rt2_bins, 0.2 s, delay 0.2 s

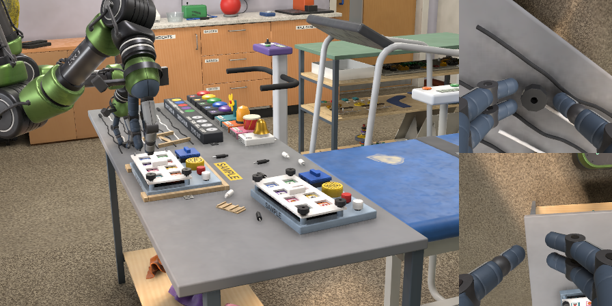R 378 -547 1074, 0 0 -100, -4 100 0, 20, tips 0 -19 145, 12 18 147, -12 18 147. L 466 360 819, 1 -3 -100, -50 87 -3, 34, tips 0 26 145, 12 -25 147, -12 -25 147. Base. Camera 196 -1605 1387, 29 91 -30, 95 -31 -3

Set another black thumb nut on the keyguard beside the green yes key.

0 128 128 128 128 128 128 214 128 128 128 128 128 128 128 128 128 128 128 128 128 128 128 208 128 126 128 128 130 128 128 130 128 128 128 128
